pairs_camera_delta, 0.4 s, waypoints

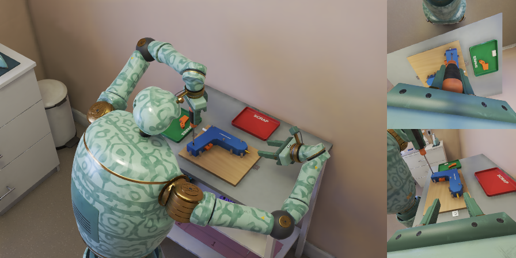R 268 71 1914, -73 -9 67, 59 -56 58, 56. L 4 -40 1915, 0 71 70, -38 -65 66, 29. Base. Camera 1514, 0 -71 -70

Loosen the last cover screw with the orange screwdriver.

R: position x=+0 y=+0 z=+0 | L: position x=-3 y=+1 z=+6 rotation rx=+0.2 ry=-39.3 rz=-39.0 grip=-29 | base forward=+0 left=+0 turn_left=+0.0
